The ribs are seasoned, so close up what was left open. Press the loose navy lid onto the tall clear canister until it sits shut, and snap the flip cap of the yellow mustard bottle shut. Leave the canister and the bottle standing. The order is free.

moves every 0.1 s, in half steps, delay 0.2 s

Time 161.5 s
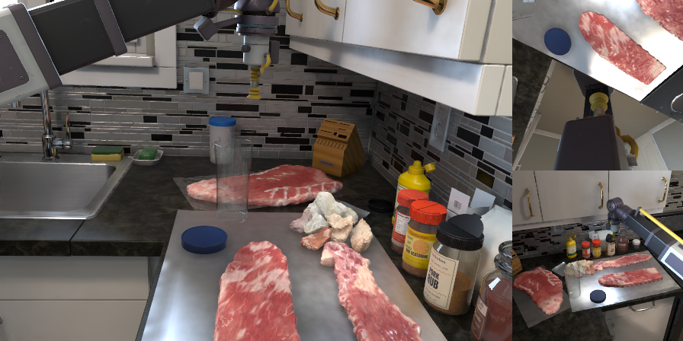C518 R502525427500600500574500433040e482486415

hold
R493510506500496500500
R485524515500488500500
R473544526500480500500
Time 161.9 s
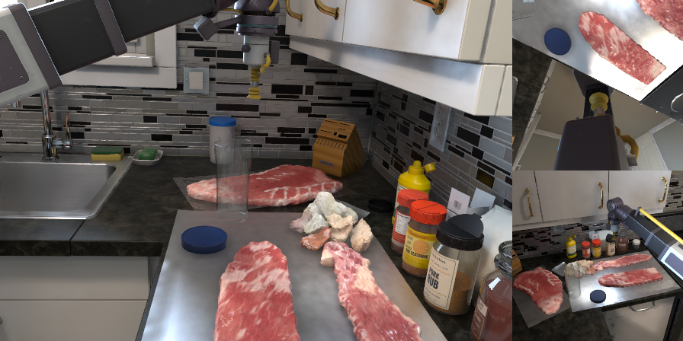C518 R502525427500600500574500433040e482486415

R463560537500474500500
R454572543500468500500
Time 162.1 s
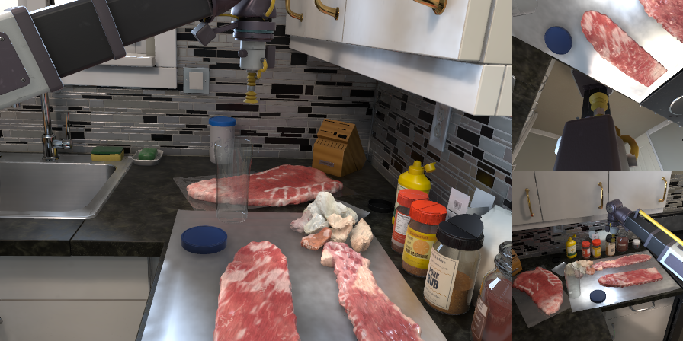C518 R501528429500600500577500437040e481487416

R451578547500464500500
R449580548500464500500
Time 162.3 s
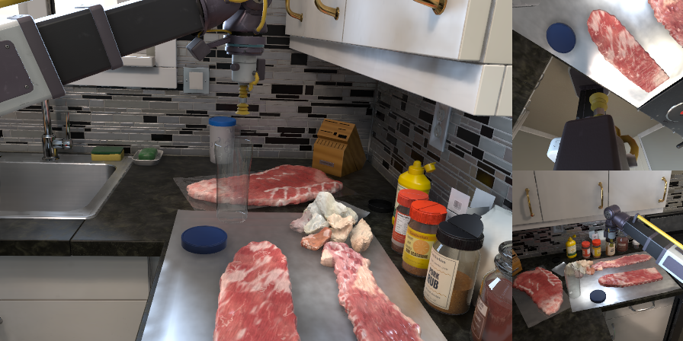C518 R497535433500600500583500444040e478492419

R449580548500464500500
R450584545500464500500
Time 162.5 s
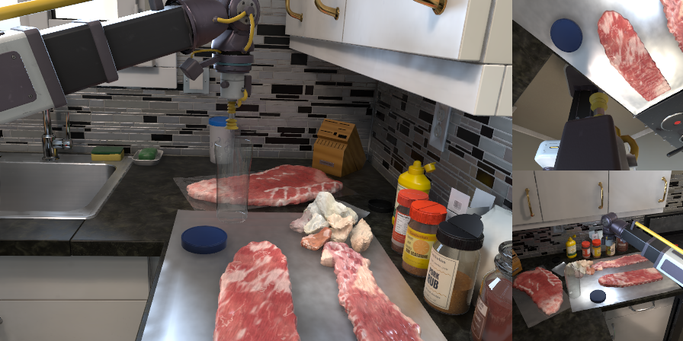C518 R492543438500600500589500455040e474499422

R454584544502464500500
R458588542502464500500
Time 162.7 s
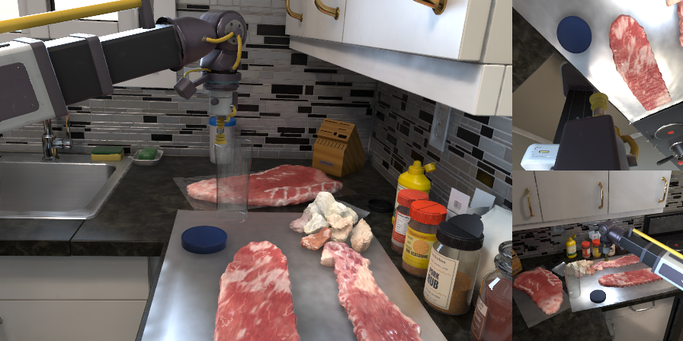C518 R487551442500600499594500466040e469506426

R461590539500464502500
R466590532500470502500
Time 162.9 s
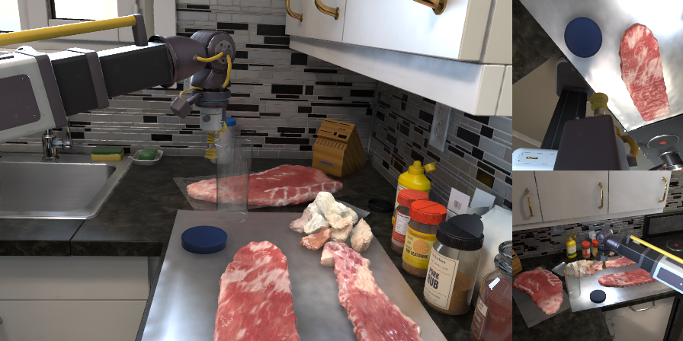C518 R482559446500600500597500478040e465513429

R473588526500480500500
R481574516500490500500
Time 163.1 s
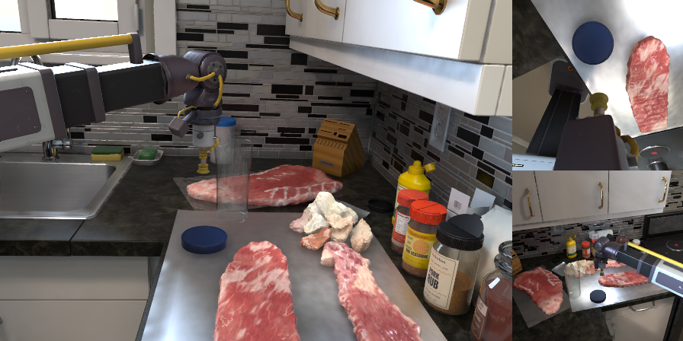C518 R479568450500600500599500490040e461520432

R491558508
R497536503
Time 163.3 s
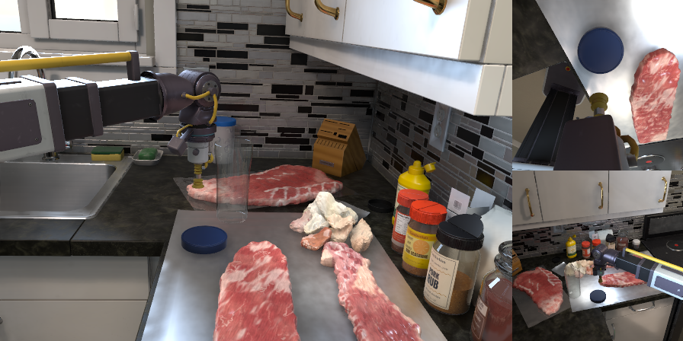C518 R476577453500600500600500496040e459528434

hold
hold
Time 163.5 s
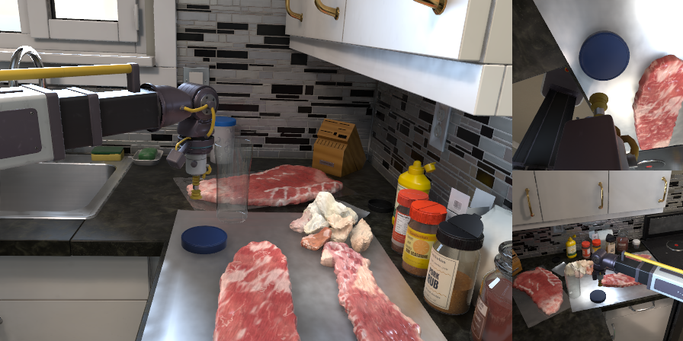C518 R475582453500600499600500497040e458533435

hold
R502504502500500500460
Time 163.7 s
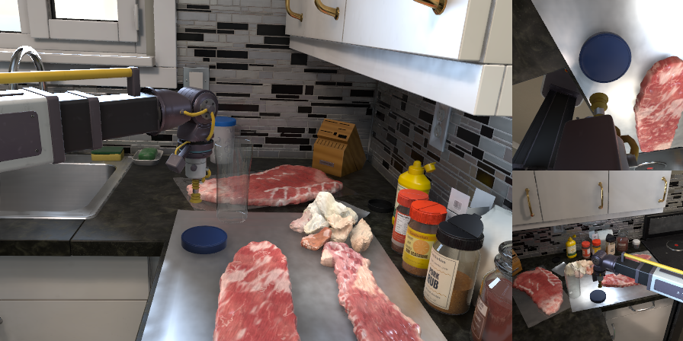C518 R475583453500600500600500496040e458534435

R509522504
R518546508
R523570512
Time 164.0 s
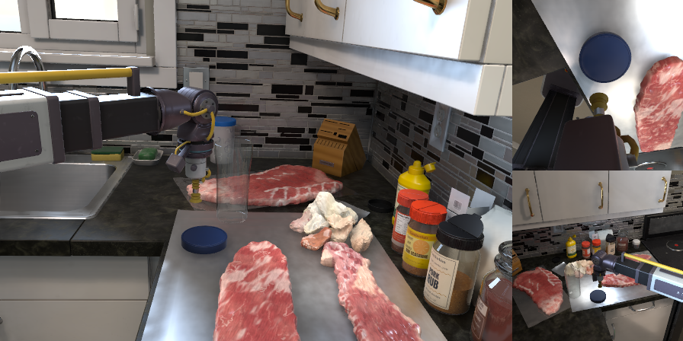C518 R475583453500600500600500496040e458535435

R521582512
R514572507
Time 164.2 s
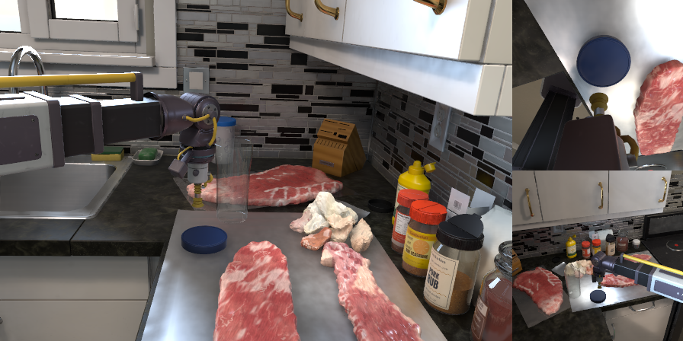C518 R477587454500600500600500496000e459538436

R507554503
R500538500
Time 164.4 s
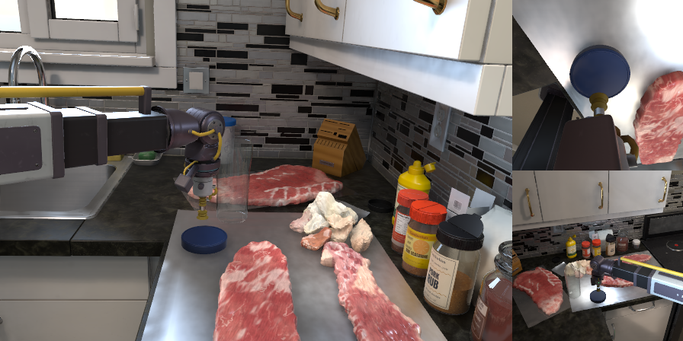C518 R479595455500600500600500496000e462545438

R500530500
R500518500
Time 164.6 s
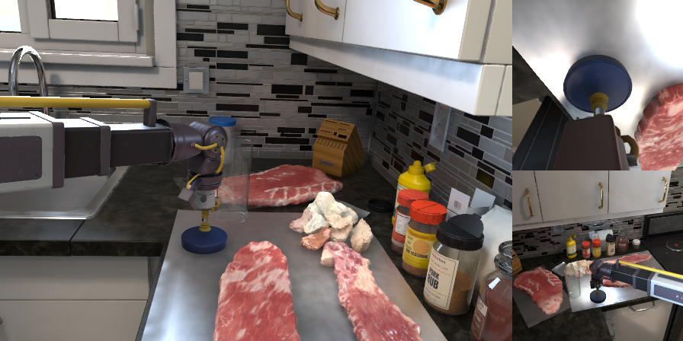C518 R480601456500600500600500496000e462550438

R500504500
R500486502
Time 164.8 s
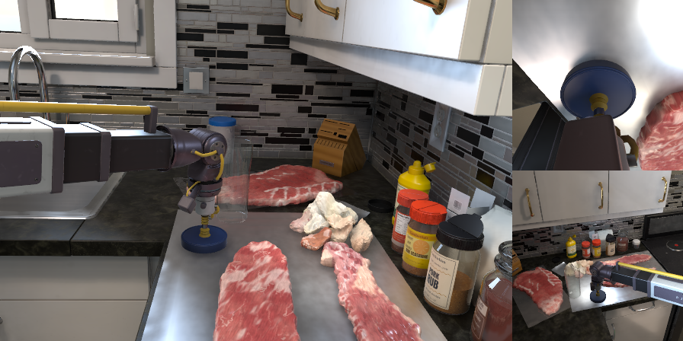C518 R480604456500600500600500496000e462552438

R500464502
R500432502
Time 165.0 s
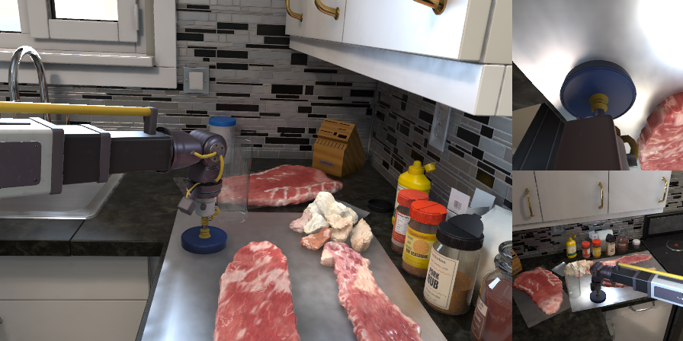C518 R480604456500600500600500496000e462552438

R500408502
R504392507
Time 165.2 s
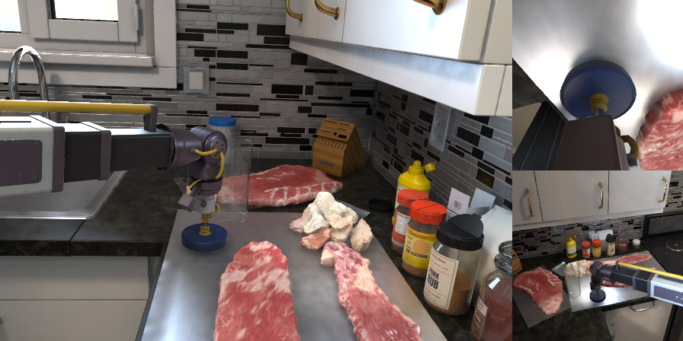C518 R480601456500600500600500496000e462550438

R504384509
R504382511500496500500
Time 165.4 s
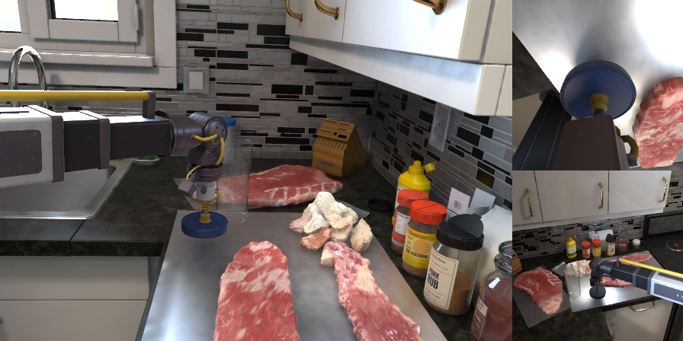C518 R480593456500600500600500496000e462543438

R505382513500490500500
R505384515500480500500
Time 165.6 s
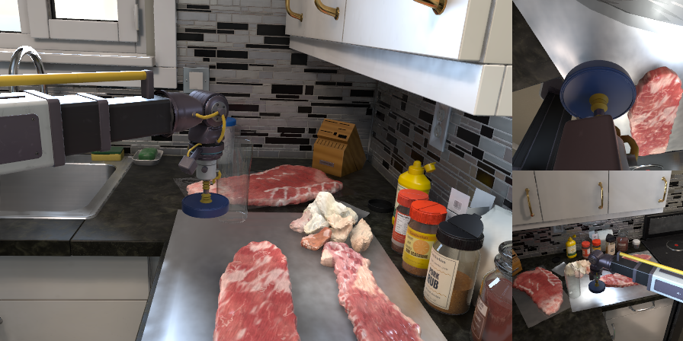C518 R480582457500600500600500496000e463533439

R507384521500470500500
R512394538500462500500
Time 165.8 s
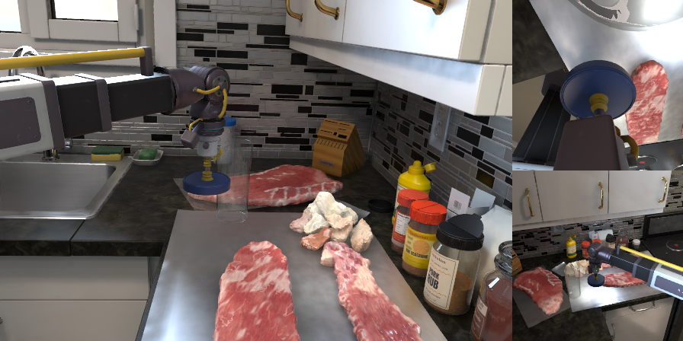C518 R481570458500600500600500499000e463524440

R521408559500462500500
R530436584500462500500
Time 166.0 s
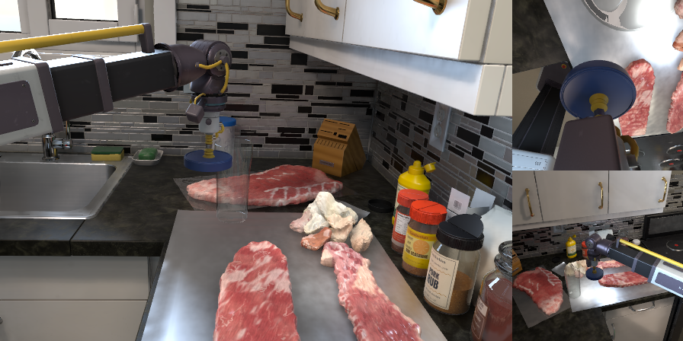C518 R481558460500600500600500508000e464514442

R537464598500462500500
R536488603500464500500
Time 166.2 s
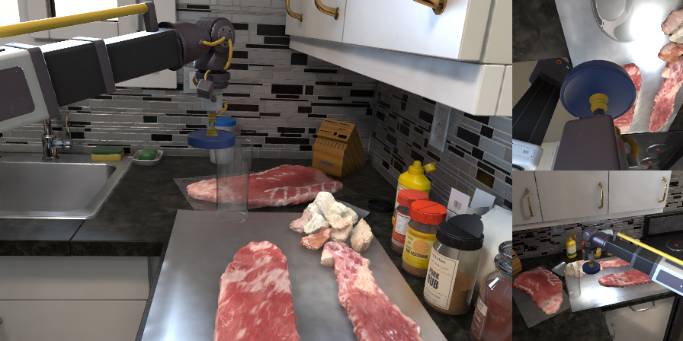C518 R483549465500600500598500522000e466506447

R535500597500468500500
R527504578502476500500
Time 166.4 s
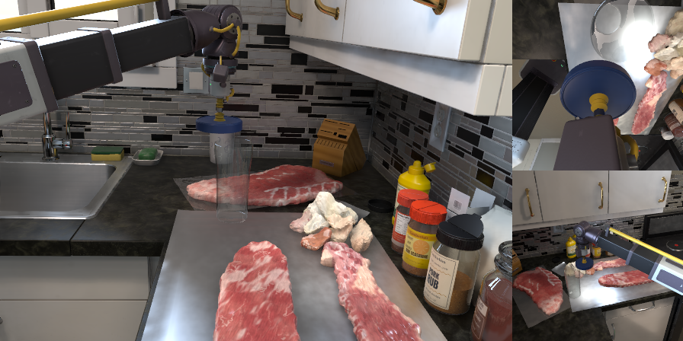C518 R486545474500600500594500534000e470502456

R520502555502486500500
R510500529
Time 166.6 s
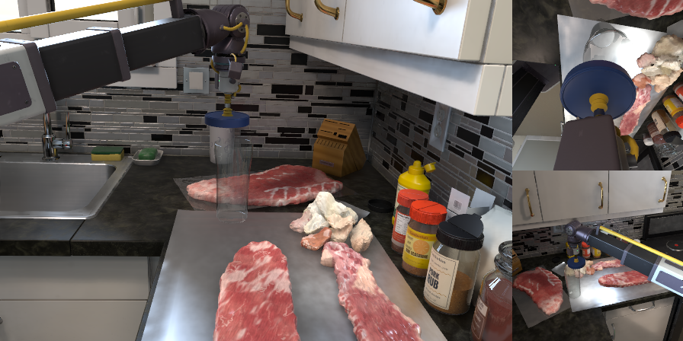C518 R490544484500600499590500544000e474501466

R504500511
hold
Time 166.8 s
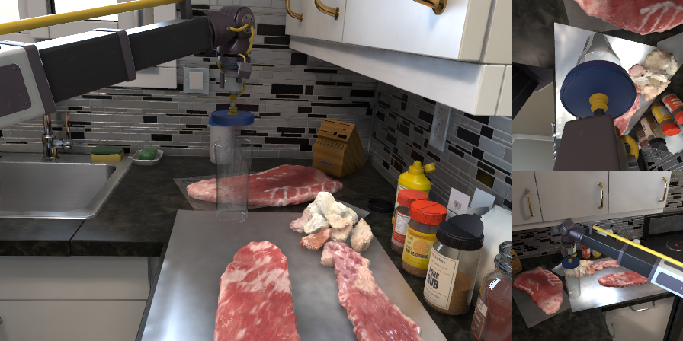C518 R492545490500600500587500549000e476501471

hold
hold
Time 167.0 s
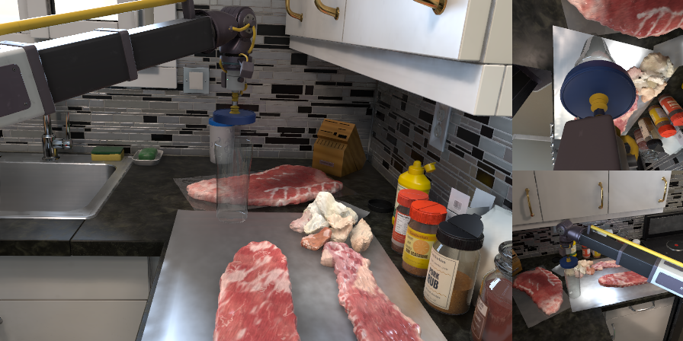C518 R492545492500600500587500550000e477501473

R500502498498500500500
R500516498494500499500
R499530496487500497500
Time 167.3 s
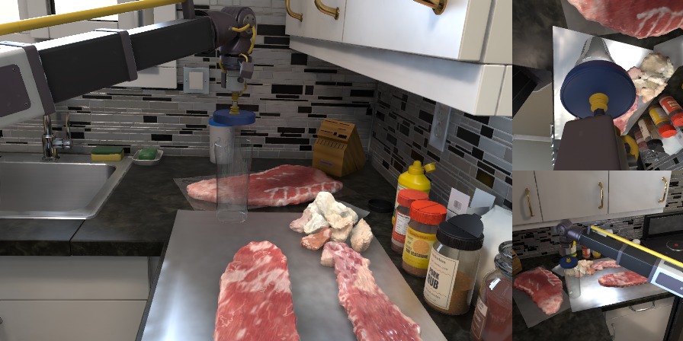C518 R492545492500600500587500550000e476501473

R499542496483500495500
R499544496483500495500
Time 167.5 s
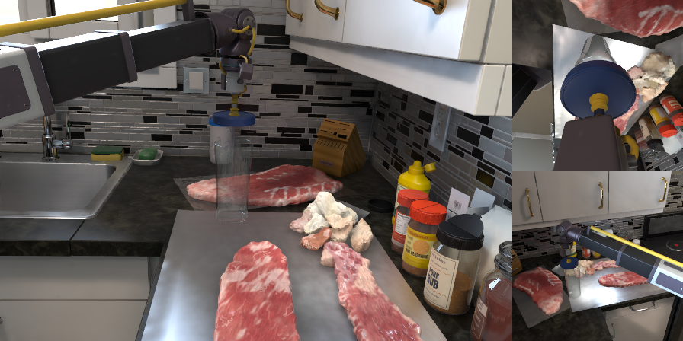C518 R492547491501600498587501550000e476502473

R499538496485500495500
R500530498489500496500
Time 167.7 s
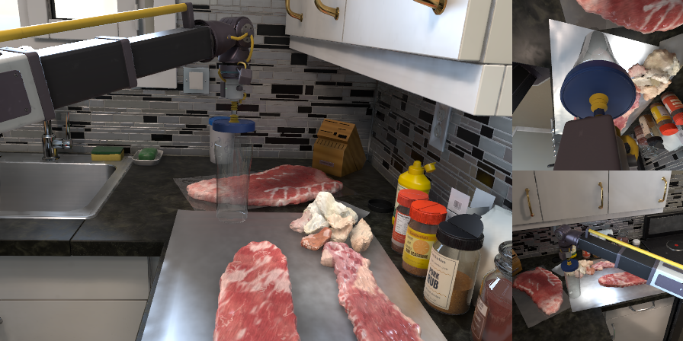C518 R492551491502600492587502550000e476506475

R500518498
R502510498
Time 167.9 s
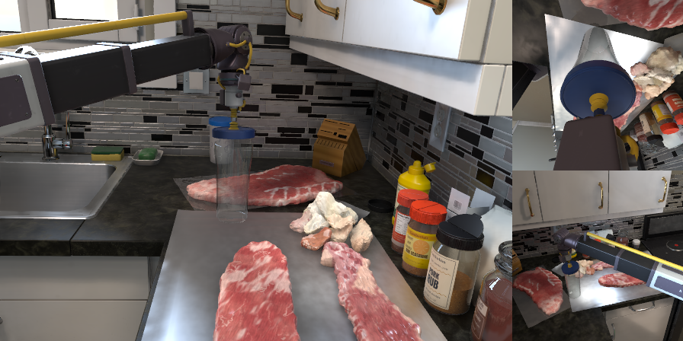C518 R492555491504599487587503550000e475510477

R503504493
R504502489
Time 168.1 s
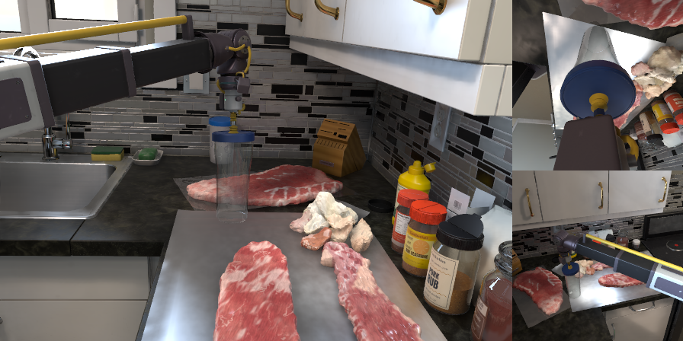C518 R492556491504599485587504550000e475512478

R504502489502500502500
R502504491504500501500
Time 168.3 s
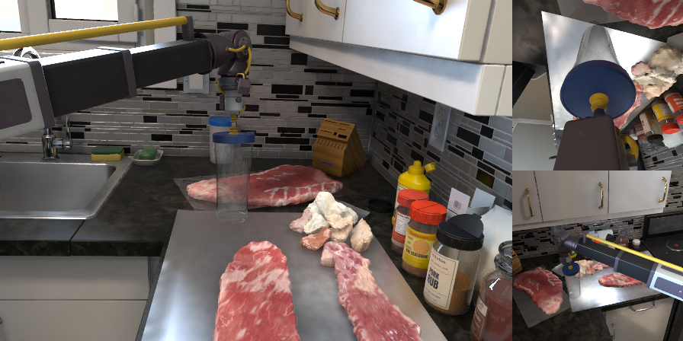C518 R492557490504599486587504550000e475512478

R501506496511500502500
R500506498515500503500
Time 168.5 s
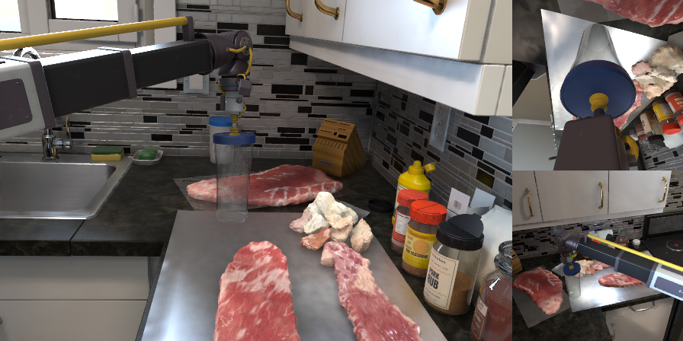C518 R493557489504599487587503550000e475512476

R500508500517500505500
R502510500515500505500
